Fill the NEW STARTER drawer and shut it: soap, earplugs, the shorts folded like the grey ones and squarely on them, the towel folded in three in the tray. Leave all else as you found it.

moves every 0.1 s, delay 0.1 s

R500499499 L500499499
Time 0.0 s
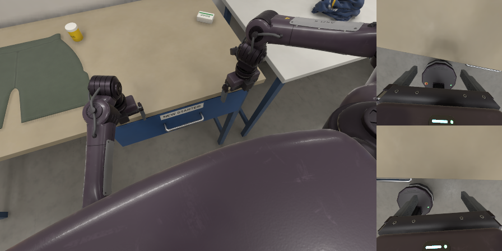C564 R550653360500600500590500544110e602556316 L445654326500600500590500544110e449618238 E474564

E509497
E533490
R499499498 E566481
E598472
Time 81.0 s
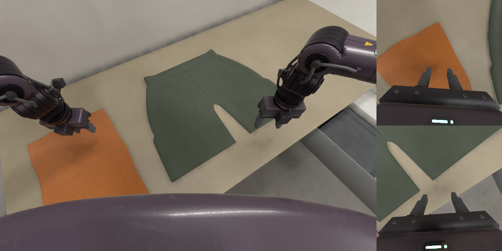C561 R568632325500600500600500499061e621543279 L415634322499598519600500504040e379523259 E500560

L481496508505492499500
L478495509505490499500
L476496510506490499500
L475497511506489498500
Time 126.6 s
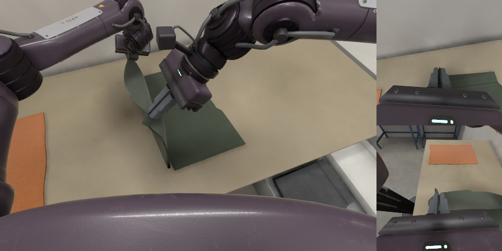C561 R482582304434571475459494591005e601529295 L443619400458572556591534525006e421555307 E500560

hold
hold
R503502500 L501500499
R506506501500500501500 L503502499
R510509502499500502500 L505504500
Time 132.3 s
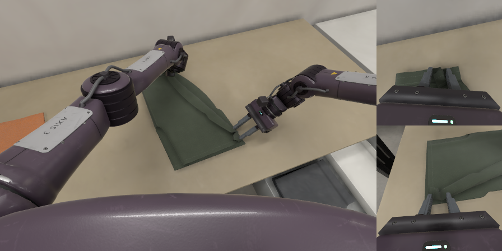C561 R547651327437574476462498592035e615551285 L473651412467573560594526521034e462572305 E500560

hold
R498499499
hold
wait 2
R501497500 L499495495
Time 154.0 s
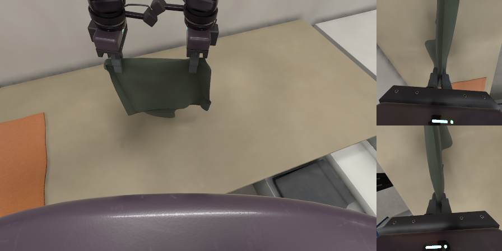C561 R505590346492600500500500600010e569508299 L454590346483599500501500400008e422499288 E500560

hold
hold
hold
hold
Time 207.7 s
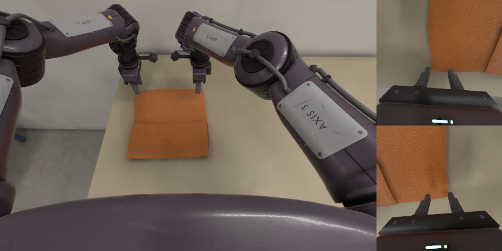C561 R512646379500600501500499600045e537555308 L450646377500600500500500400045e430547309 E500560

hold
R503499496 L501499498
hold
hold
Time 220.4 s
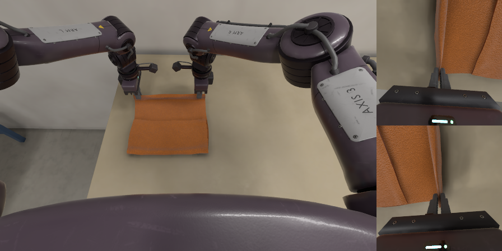C561 R513649370500600503500497600007e553549311 L450649368500600504500504400004e419547306 E500560

R502486484501500500500 L501486486501500500500
R502487484501500500500 L501487485501500500500
R501486485501500500500 L501485486502500500500
R501486485501500500495 L501486485
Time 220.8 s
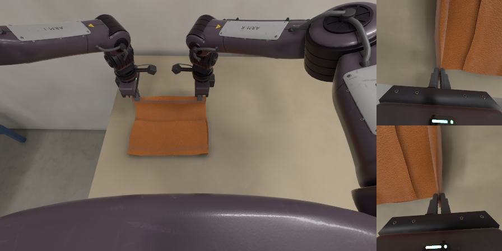C561 R513644363500600506500494600007e562545311 L450644363500600506500506400004e413543303 E500560

R501486485502500500500 L501486485501500500500
R502486485 L501486485501500500500
R502487485501500500500 L501486486502500500500
R502486485501500500500 L501486485502500500500
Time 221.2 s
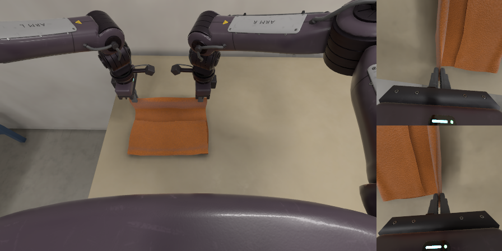C561 R513638357500600508500492600005e569541311 L450638357500600508500508400004e407540300 E500560

R502488484501500500500e506491497 L501487484502500500500
R501490483502500500500 L501490484502500500500e493496493
R502493482503500500500 L501494483503500500500
R502498483504500500500 L502498483504500500500
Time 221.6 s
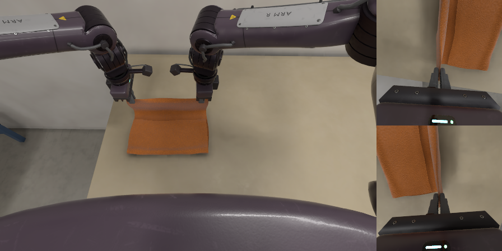C561 R514631350500599511500489599005e573535309 L451632350500599511500511401004e401536295 E500560

R502503483504500500500 L502503483504500500500
R501507484504500500500 L501507485504500500500
R501509486505500500500 L501509486504500500500
R501510486505500500500 L501509486505500500500
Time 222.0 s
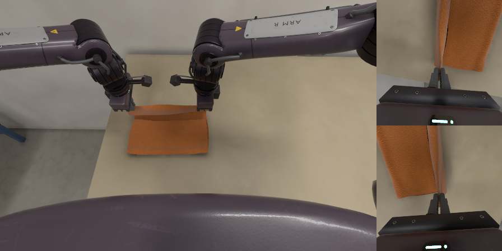C561 R514634344500599517500483599005e577536308 L451634344500599517500517401004e396536292 E500560

R501510486504500500500 L501509486505500500500
R502510486504500500500 L501510486504500500500
R502509486505500500500 L501510487504500500500
R501509487505500500500 L501509487505500500500
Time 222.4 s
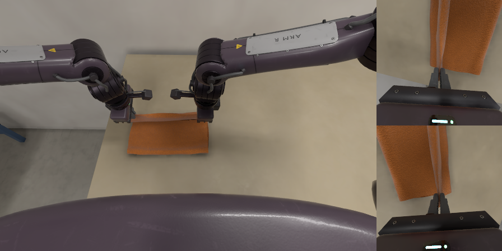C561 R514638338500597524500476597005e579538308 L451638338500597523500523403004e393539289 E500560

R501510487504500500500 L501509487505500500500
R501510486504500500500 L501509487505500500500
R501509486505500500500e497502501 L501509486504500500500
R502509486505500500500 L501509486504500500500
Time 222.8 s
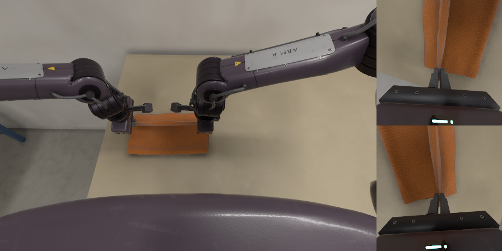C561 R514643333500595530500470595005e579540309 L452643333500595530500530405004e390542287 E500560

R502509486505500500500 L501509487505500500500e498504499
R501510486504500500500 L502509487505500500500
R502510487504500500500 L502509487505500500500
R502508488504500500500 L501508488504500500500
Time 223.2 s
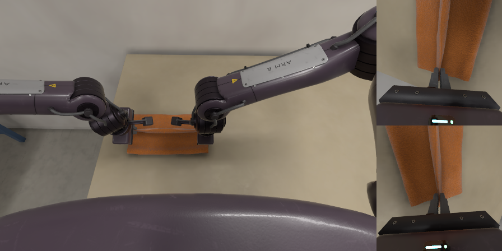C561 R515647327500593536500464593005e578542309 L452647327500593536500536407004e389544285 E500560

R501506489503500500500 L501507490503500500500e496510496
R501505492503500500500 L501505492502500501500e497512497
R501504494 L501503494502500500500e496508497
Le498504497
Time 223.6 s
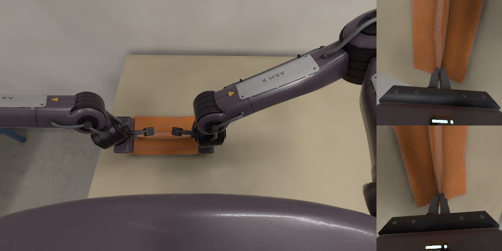C561 R515651324500592540500460592005e576545310 L452651323500592540500540408004e387549283 E500560

hold
hold
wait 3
R500499500
R499500501
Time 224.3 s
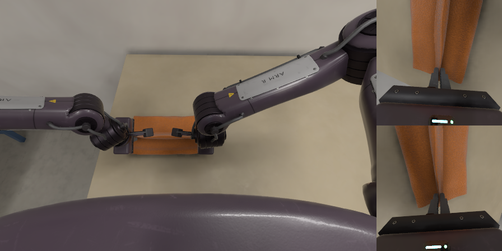C561 R515650323500592540500460592005e576545310 L452650323500591540500541409004e386549282 E500560

hold
hold
hold
R501499499501500500526 L501500499501500501526
hold
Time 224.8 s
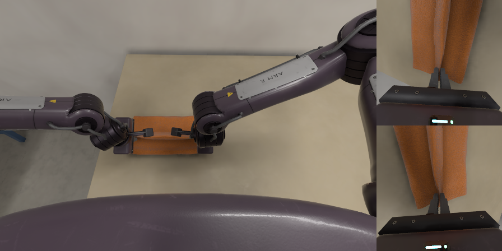C561 R515650324500591540500460591005e575546310 L452650323500591541500541409004e386549282 E500560

L501499499500500500500
hold
hold
hold
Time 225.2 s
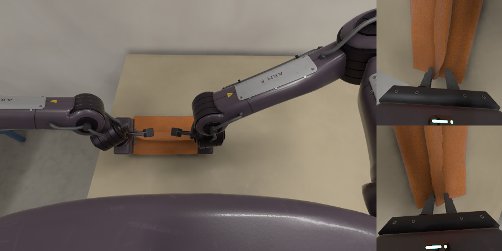C561 R515650324500591541500459591031e575546310 L452650323500591541500541409030e386549283 E500560

hold
hold
hold
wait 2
R500498496498500500500 L501498496498500500500
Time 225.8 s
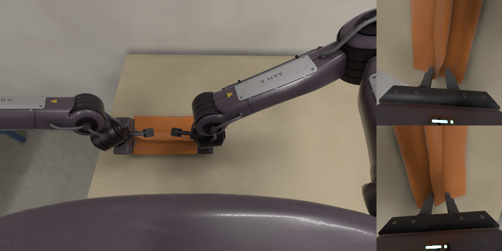C561 R515650324500591541500459591031e575546310 L452650323500591541500541409030e386549283 E500560

R500496494495500500500 L501496493495500500500
R501495491492500500500 L501494491491500500500
R502494489490500500500 L501493488489500500500
R501492487488500500500 L501490486487500500500
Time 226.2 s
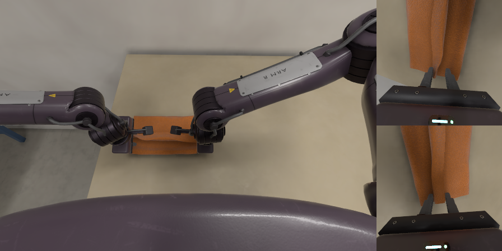C561 R515649321500595532500468595031e576545310 L452649320500595531500531405030e387548283 E500560

R500489487487500500500 L502486486486500501500
R500485490488500501500 L503482491487500501500
R499483494490500501510 L505479497489500501516
R497483500492500502500 L509484504492499506500
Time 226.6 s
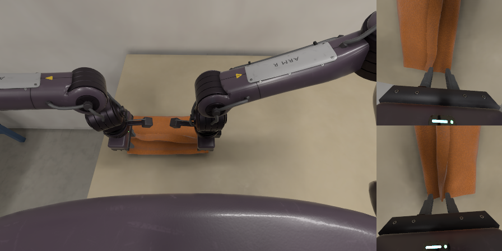C561 R514644316500599515500485599031e580542309 L453642316500599513500513401030e389545285 E500560

R495484506492500505531e508492497 L513491511494499511534e542484537
R493492513494500509500 L515497516495499514500e555480541
R491499518496499511525 L514500517497500516528e559484536
R491501517497499511500 L513500514498500514500e557487527
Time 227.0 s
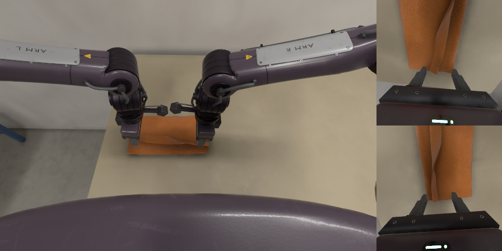C561 R511639321490599504500496600068e584540307 L458639321483599503500503400071e405538298 E500560

R492500514498500510509 L510499511498499511507e549487518
R493500509498500507500 L506500508499500509500e539492512
R494500506499500505500 L504500506499500506500e527496507
L502500503500500503500
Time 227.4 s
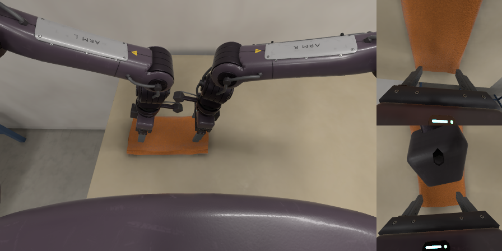C561 R507639326477597500500500600084e588543305 L461640326467594501500501400084e425533307 E500560

R499500500500500501500 L500499500500500501500
hold
R500499499
L500500499
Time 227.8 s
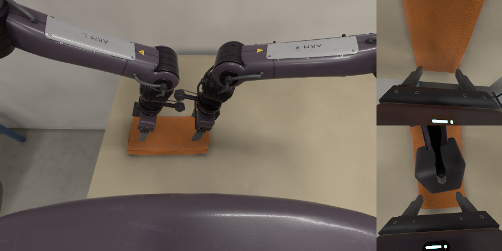C561 R507639327476597500500500600084e589544305 L462639327466594500500500400084e429532308 E500560

hold
hold
R499499499 L499500499
hold
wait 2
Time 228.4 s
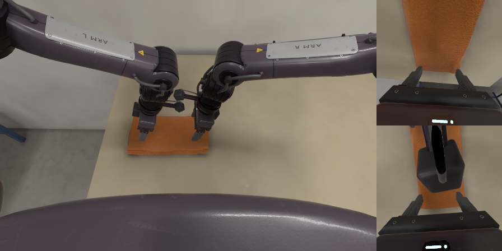C561 R507639327476597500500500600084e589543305 L462640327466594500500500400084e429532308 E500560

R500502499 L500502499
R500505500 L500505500e505498501
R500508501 L500508501
R500511502 L500510501
R499513501 L499513501
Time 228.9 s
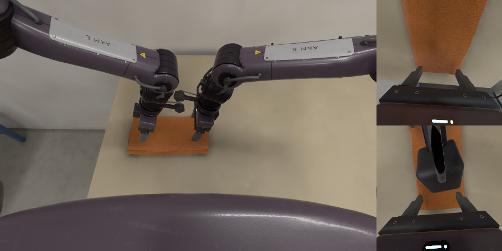C561 R507642328476597500500500600084e588545306 L462642328466594500500500400084e430532308 E500560

R499513502 L499513502
R499513502 L499513502
R500512501 L500512501
R500510500 L500510500
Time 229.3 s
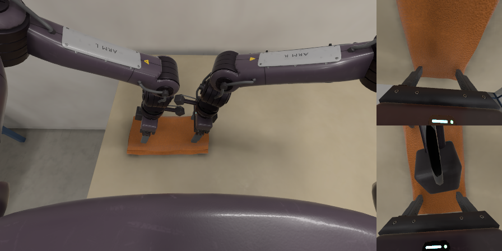C561 R506648329476597500500500600084e587548306 L461648329466594500500500400084e432536309 E500560

R500508500 L500508499
R500507499 L500507499
R500506499 L500506499
R500505499 L500505499
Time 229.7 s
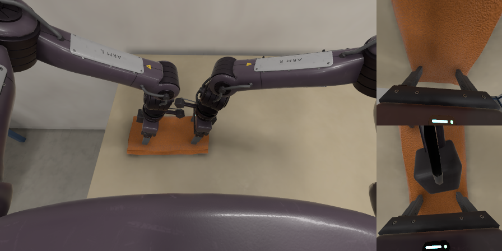C561 R506652329476597500500500600084e586551306 L462652329466594500500500400084e433539310 E500560

R500504499 L500504499
R500503499 L500503499
R500502499 L500503499
hold
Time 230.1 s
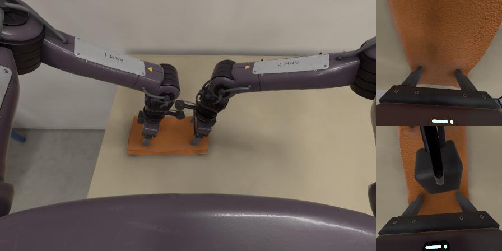C561 R506654330476597500500500600085e586552307 L462654329466594500500500400084e433540310 E500560

R500501499
hold
hold
R500501499500500500492 L499502498500500500492
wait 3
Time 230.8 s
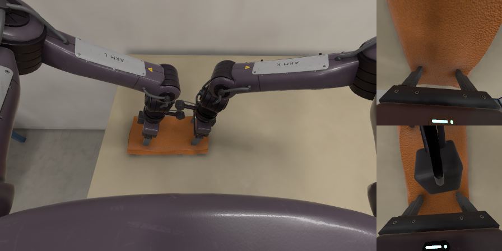C561 R506654330476597500500500600085e585552307 L461654329465594500500500400084e433541311 E500560

L499502499
hold
R500501499500500500493 L500502499500500500493
hold
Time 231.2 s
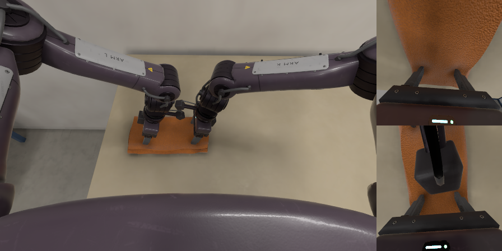C561 R506654330476597500500500600071e585552307 L462654330465594500500500400071e433541311 E500560

L499503499
hold
R500502499500500500493 L499502498500500499492
L499503499
L499503499
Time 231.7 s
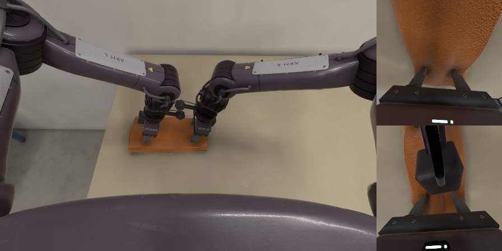C561 R506654330475597500500500600064e585552307 L462654330466594500500500400063e433541311 E500560

hold
R500502499500500499492 L499503499500500500493
hold
R500501499
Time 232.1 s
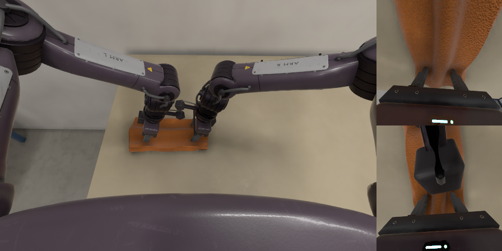C561 R506654330476597500500500600056e585552307 L462654330466594500500500400056e433541311 E500560

hold
R500501499500500500493 L499503498500500500492
hold
hold
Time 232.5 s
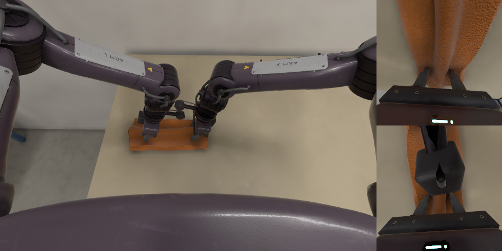C561 R506654330476597500500500600049e585552307 L462654330466594500500500400049e433541311 E500560

hold
R500502499500500500493 L499503499500500500492
hold
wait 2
R500501499500501500492 L499503498500500500493
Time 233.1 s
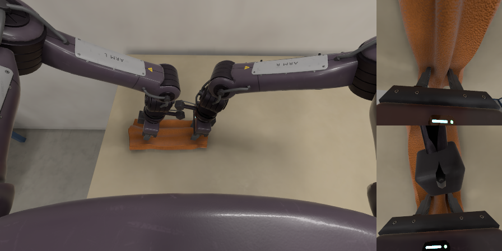C561 R506654330476597500500499600043e585552307 L462654330466594500500500400042e433541311 E500560

hold
hold
hold
R501502499500500500492 L499503499500500500492
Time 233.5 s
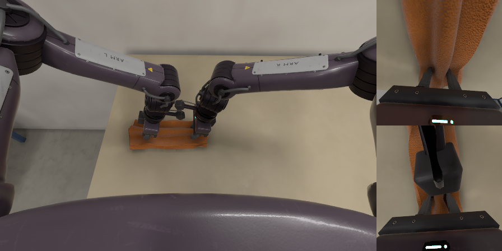C561 R506654330475597501500499600035e585552307 L462654330466594500500500400036e433541311 E500560

hold
hold
hold
R501502499499500499492 L499503498500500500490
hold
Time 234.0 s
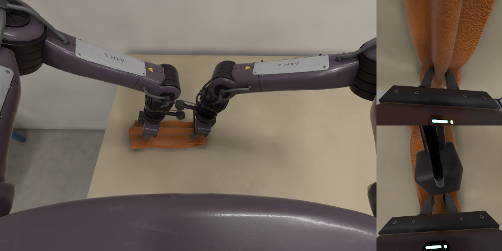C561 R506654330475597501500499600029e586552307 L462654330465594500500500400030e434541311 E500560

hold
hold
R501502498500500500490 L498503499500500500490
hold
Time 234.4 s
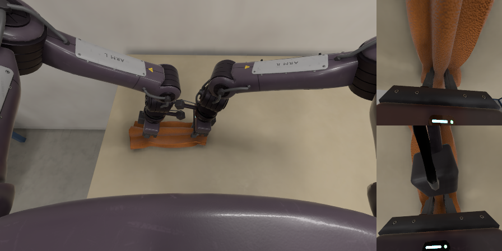C561 R506654330475597500500500600024e585552307 L462654330465594501500501400024e434541311 E500560

R501504498500500499500
R501504499
R501504499500500499490 L498504499500500500490
L498503499500500500490
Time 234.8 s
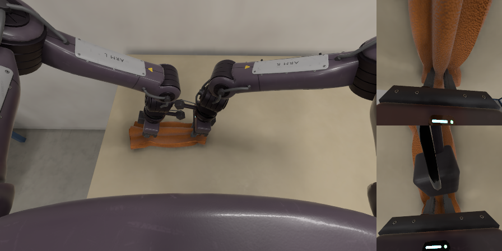C561 R506654330475597500500500600020e585552307 L462654330466594501500501400020e433541311 E500560

R501504498500500499491 L498503499500500500490
R501504498500500499491 L498504499499499500490
R501504498500500500491 L498504498499499500491
L498503498500500500500
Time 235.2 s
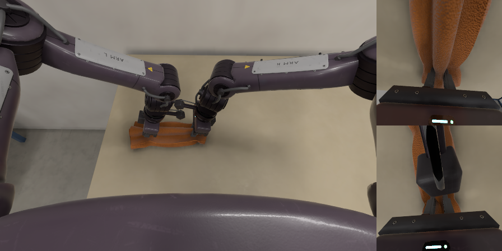C561 R506654330475597501500499600017e585552307 L462654330466594500500500400019e433541311 E500560

hold
hold
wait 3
R501501499 L498500499
R501496499 L498495499
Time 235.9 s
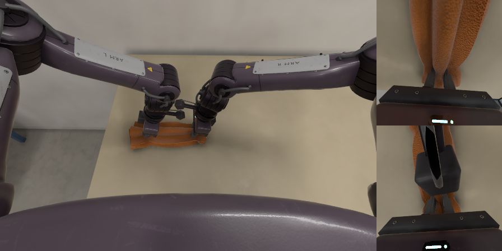C561 R506653330475597501500499600017e586552307 L462654330466594500500500400019e433541311 E500560

R501491499e498492501 L498490499e500491499
R501485498500500499500 L499484498
R501480498 L499480497
R501478498 L499477498
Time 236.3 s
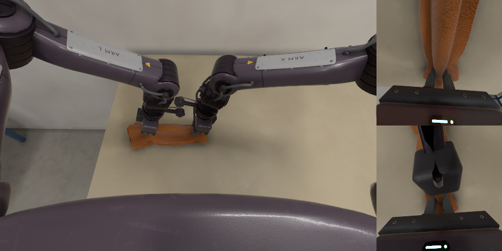C561 R506649329476597500500500600017e586549306 L462649329466594500500500400017e432537309 E500560

R500477499 L499477499
R501478499 L499478500
R502478500 L501478501e504482496
R503478501 L503478502e509476495
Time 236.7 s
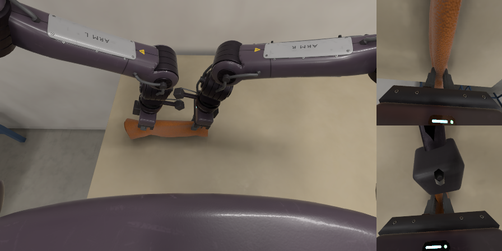C561 R506639329476597501500500600017e588545306 L462639329466594500500500400017e430531308 E500560

R507479503500501500500 L507479505500501501500
R510481506 L510482509500502501500
R513484509500502500500 L513485512500502500500
R515486511500503500500 L514487514500502500500e518491499
